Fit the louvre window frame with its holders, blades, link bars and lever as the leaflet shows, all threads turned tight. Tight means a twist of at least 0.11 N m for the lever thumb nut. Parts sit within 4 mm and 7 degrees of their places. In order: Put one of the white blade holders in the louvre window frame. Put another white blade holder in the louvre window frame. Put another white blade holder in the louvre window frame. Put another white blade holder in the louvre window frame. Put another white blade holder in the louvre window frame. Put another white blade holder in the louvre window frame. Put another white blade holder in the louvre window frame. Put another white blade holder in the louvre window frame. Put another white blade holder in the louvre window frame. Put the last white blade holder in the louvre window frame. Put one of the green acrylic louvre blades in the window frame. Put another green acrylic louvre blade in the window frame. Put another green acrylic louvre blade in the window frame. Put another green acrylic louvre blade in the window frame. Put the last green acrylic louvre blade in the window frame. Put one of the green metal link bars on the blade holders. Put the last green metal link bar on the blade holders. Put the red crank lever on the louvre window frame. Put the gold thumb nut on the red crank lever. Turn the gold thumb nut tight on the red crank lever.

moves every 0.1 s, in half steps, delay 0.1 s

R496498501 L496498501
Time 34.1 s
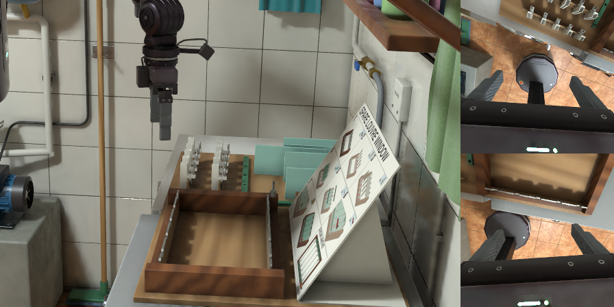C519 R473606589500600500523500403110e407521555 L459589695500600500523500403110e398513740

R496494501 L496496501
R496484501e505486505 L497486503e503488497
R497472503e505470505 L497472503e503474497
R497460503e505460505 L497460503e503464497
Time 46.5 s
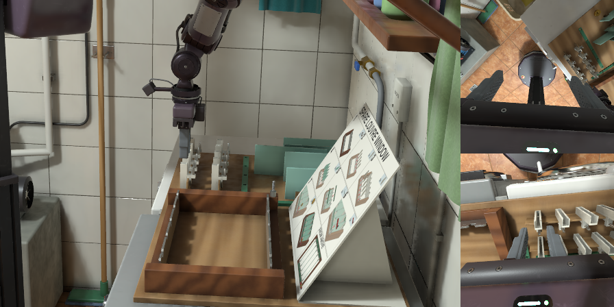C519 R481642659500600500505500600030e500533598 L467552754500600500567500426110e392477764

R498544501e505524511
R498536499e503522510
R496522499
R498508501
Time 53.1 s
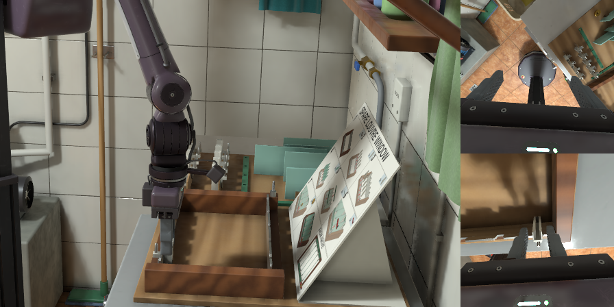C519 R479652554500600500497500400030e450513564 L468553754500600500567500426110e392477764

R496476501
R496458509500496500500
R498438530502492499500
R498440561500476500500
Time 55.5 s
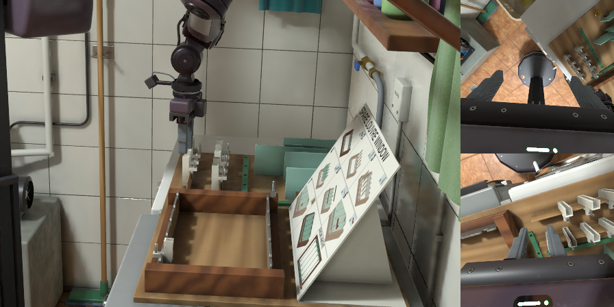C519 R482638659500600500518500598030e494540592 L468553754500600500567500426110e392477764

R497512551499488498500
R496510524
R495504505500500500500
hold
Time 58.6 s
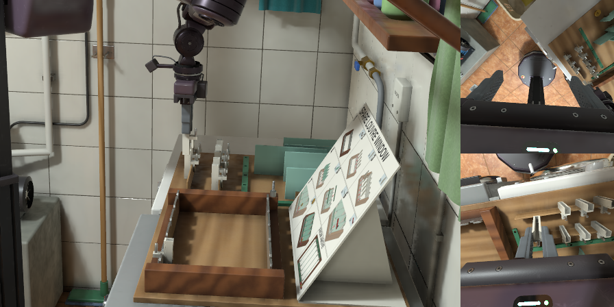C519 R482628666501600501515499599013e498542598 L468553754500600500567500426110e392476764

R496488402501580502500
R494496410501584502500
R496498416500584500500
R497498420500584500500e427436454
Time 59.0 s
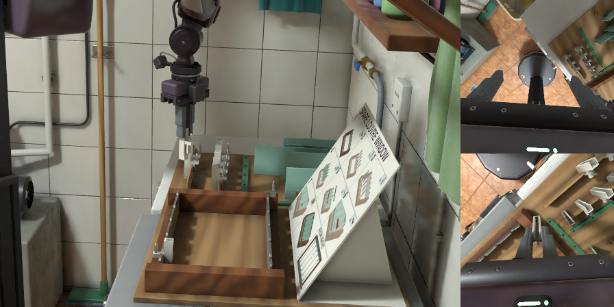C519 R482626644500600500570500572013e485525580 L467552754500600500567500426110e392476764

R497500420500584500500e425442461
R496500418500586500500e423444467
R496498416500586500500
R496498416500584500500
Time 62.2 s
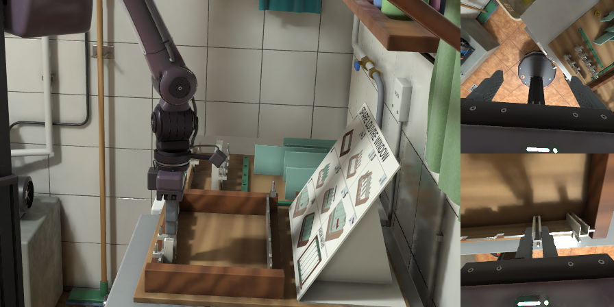C519 R480651571500600500497500400013e449512564 L468553754500600500567500426110e392477764

R496500499
hold
hold
hold
R498500501501500502517
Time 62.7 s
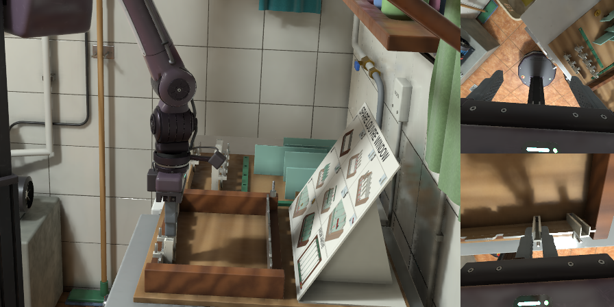C519 R480652571500600500497500400013e450513564 L467553754500600500567500426110e392477764

hold
hold
hold
hold
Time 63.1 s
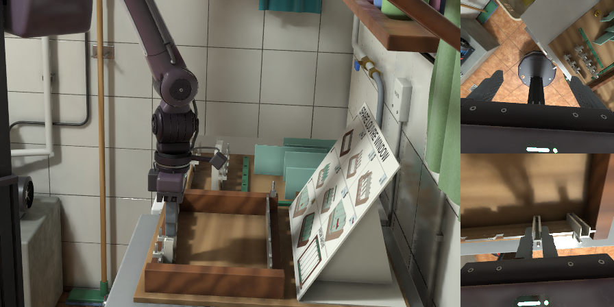C519 R480652571499600500497500400013e450513564 L468553754500600500567500426110e392477764

hold
R498490501
R498476501
R496458509500498500500
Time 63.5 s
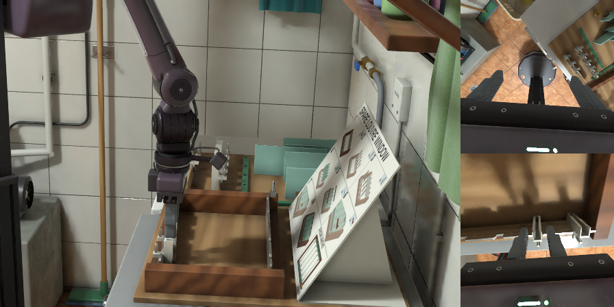C519 R480651571499600500497500400030e450512564 L468553754500600500567500426110e392477764

R495438528500492500500
R497440557499474498500e479464508
R500462591499450498500e506482507
R502482605500430500500e537500506
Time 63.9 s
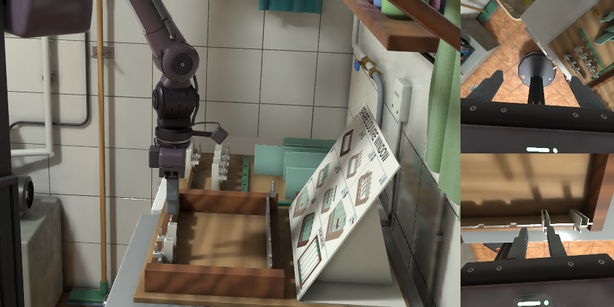C519 R480640578500600500506500400030e444505566 L467552754500600500567500426110e392477764

R501494601501418502500e552508507
R501500593500414500500e554514506
R499500587500414500500
R497498588500414500500
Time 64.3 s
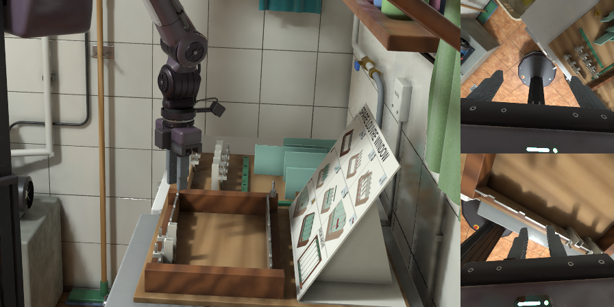C519 R481638600500600500561500421030e454506567 L468553754500600500567500426110e393477764

R496498590502414499500
R498498592502414499500
R500498589500416500500
R500498589500416500500
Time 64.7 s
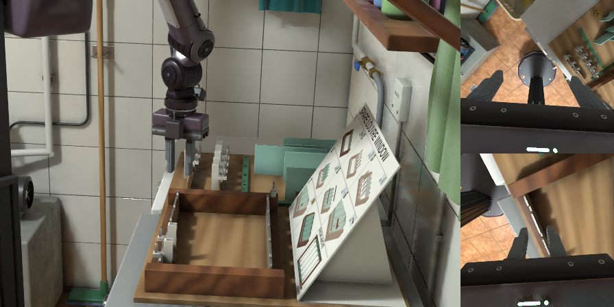C519 R481638620500600500597500476030e468512571 L467552754500600500567500426110e392477764

R500498589500414500500
R499500587499414498500
R500500589499416498500
R500498589500416500500
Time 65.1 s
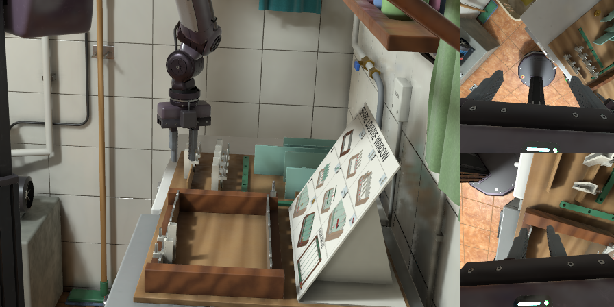C519 R482638640500600500591500541030e483525578 L468553754500600500567500426110e392477764

R500498589500414500500
R498498592500414500500e558554584
R498498598500416500500
R501500601499428498500
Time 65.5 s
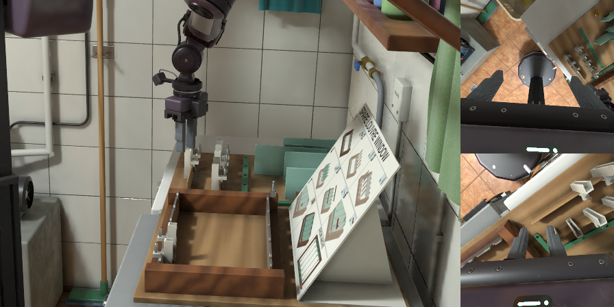C519 R482638660500600500546500589030e496539594 L468552754500600500567500426110e392477764

R498504598500448500500
R498508582500470500500
R497512551502488499500
R496512522502496499500
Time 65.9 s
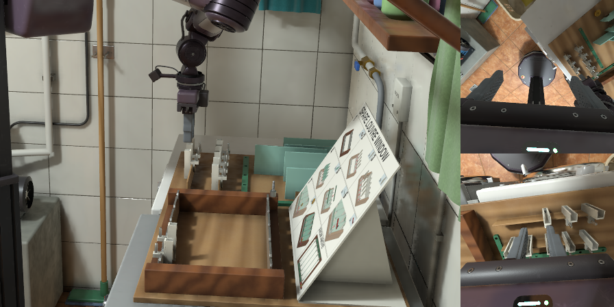C519 R483639681500600500506500600030e505548615 L468553755500600500567500426110e392476764

hold
R498500499
hold
hold
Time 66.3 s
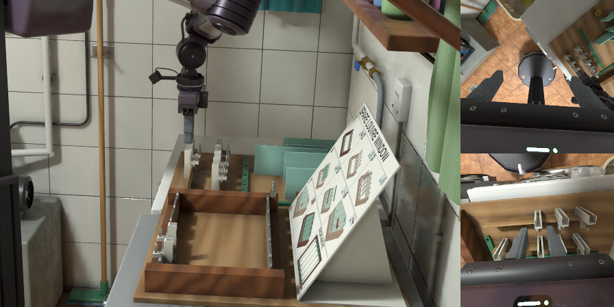C519 R483640684500600500504500600030e505549617 L467552754500600500567500426110e392476764

R499510502
R499522502
R498536501
R498544499499500498500
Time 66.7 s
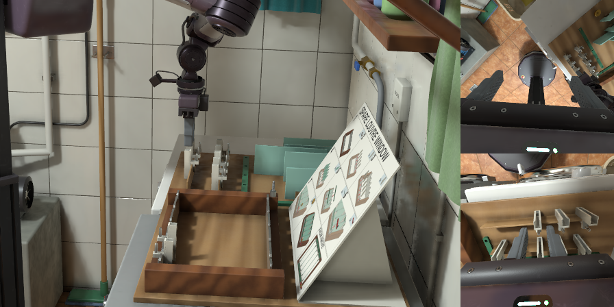C519 R483643684500600500504500600030e505550618 L468553754500600500567500426110e392476764

R498538499
R498522501
R496508501
hold
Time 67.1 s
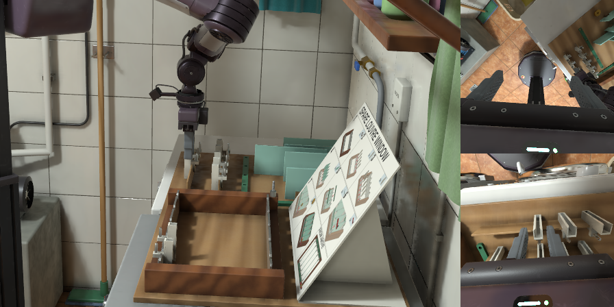C519 R483651684500600500504500600030e504553619 L468553754500600500567500426110e392476764

hold
R498498501500500500470
hold
hold
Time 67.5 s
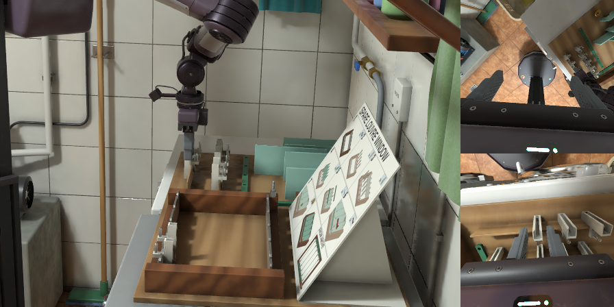C519 R483651684500600500504500600030e504554619 L467553754500600500567500426110e392476764

hold
hold
hold
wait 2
R498486499
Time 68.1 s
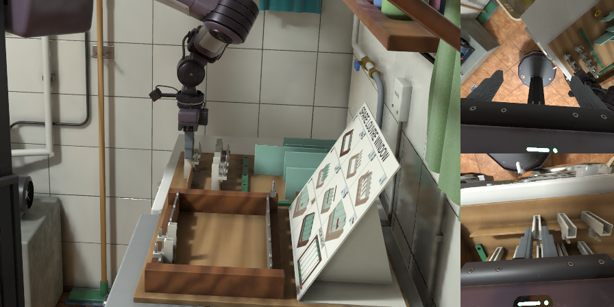C519 R483651684500600500504500600013e504554619 L468553754500600500567500426110e392476764

R498468499
R498442499500502500500
R498418492500506500500e512454492
R498406469500526500500e512428476
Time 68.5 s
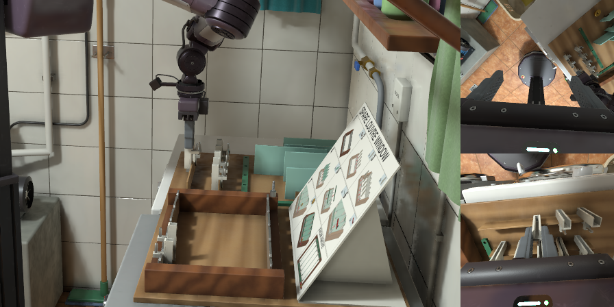C519 R483642684500600501506499600013e504551618 L468553754500600500567500426110e392476764

R496410441498550501500
R494438419498570501500
R494472410498582501500
R494492410500588500500
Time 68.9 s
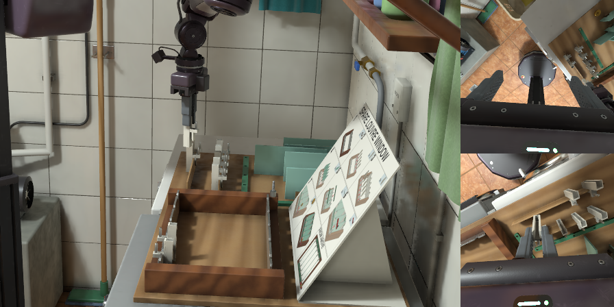C519 R483626670500600500546500589013e503538605 L467553754500600500567500426110e392477764

R495498414500590500500
R495498414501588502500
R495498414500588500500
R495498414498588501500
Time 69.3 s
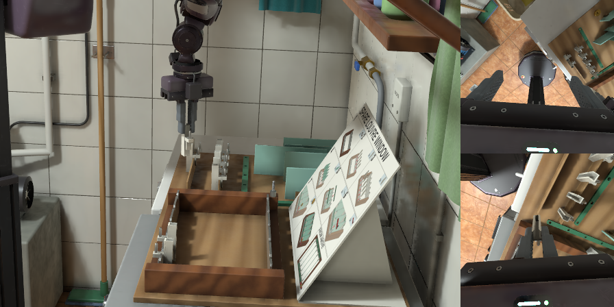C519 R482626651500600501592500540013e490531585 L468553754500600500567500426110e392477764

R495498414500588500500
R497500414500588500500e405458443
R495500414500588500500
R496498416500588500500
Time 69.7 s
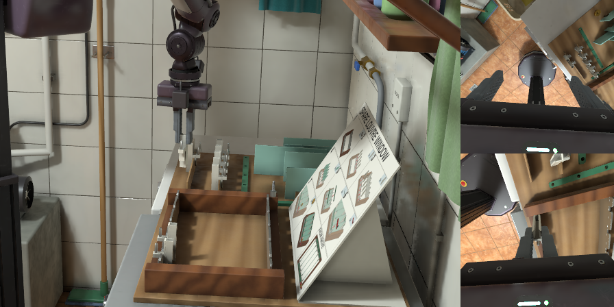C519 R482626632500600500596500472013e470520570 L467552754500600500567500426110e392477764

R497498414500586500500
R497498414500586500500e412470483
R495500414500588500500e416480488
R496502410500588500500e424484494
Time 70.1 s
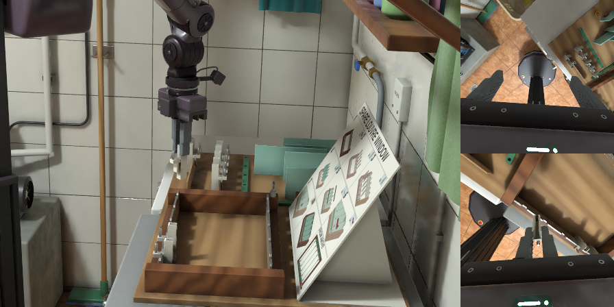C519 R482626613500600500557500418013e449511565 L467553754500600500567500426110e392477764

R495508408500584500500e435490497
R495528412500566500500e465498499
R496546424500546500500e504496501
R497546453498524499500e527500501
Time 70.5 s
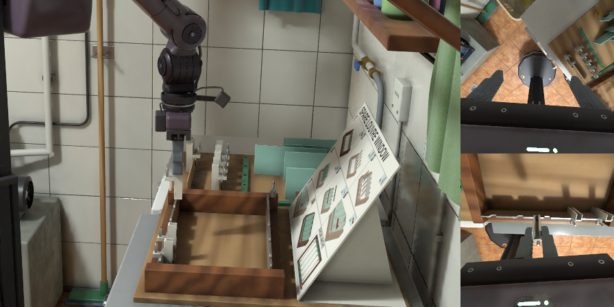C519 R481631593500600501503501400013e435509564 L467552754500600500567500426110e392477764

R500534484498508499500
R498518499
hold
hold
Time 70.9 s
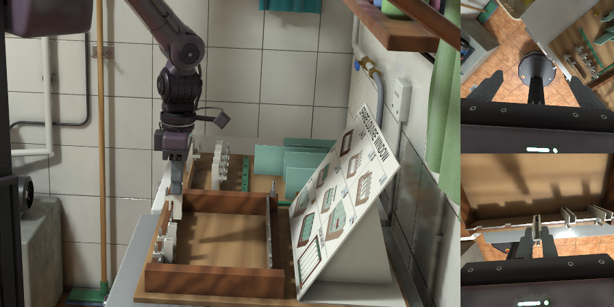C519 R481637589500600500496500400013e439510564 L468553754500600500567500426110e392477764

hold
R498502501
R500510500
R500520500
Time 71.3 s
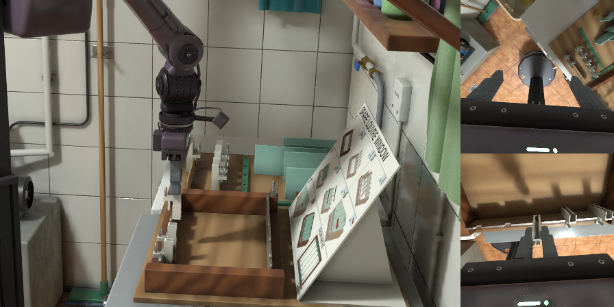C519 R481638589500600500496500400013e440510564 L467552754500600500567500426110e392477764

R498526499
R494528500
R492526500
R492528500
